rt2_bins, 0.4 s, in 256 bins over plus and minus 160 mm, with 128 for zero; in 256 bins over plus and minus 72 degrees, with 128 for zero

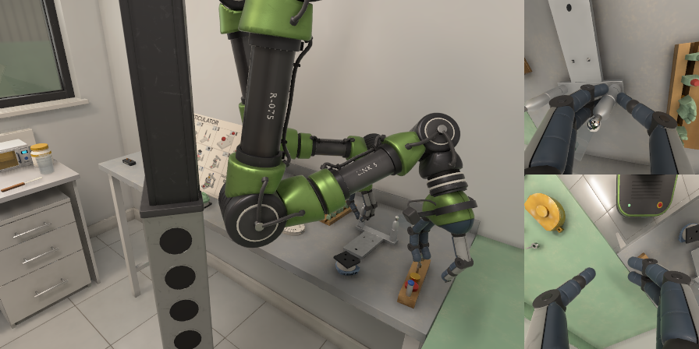R 351 -290 222, 0 0 -100, -8 100 0, 45, tips 0 -31 145, 12 30 147, -12 30 147. L 464 150 51, 8 -25 -96, -31 91 -26, 10, tips 0 15 144, 12 -13 146, -12 -13 147. Base. Camera -89 -716 639, 22 88 -41, 97 -24 0

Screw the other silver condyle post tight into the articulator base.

0 128 128 128 128 128 128 165 128 128 128 128 128 128 128 128 128 131 127 128 128 128 44 255 128 128 128 128 128 128 128 128 128 128 128 128
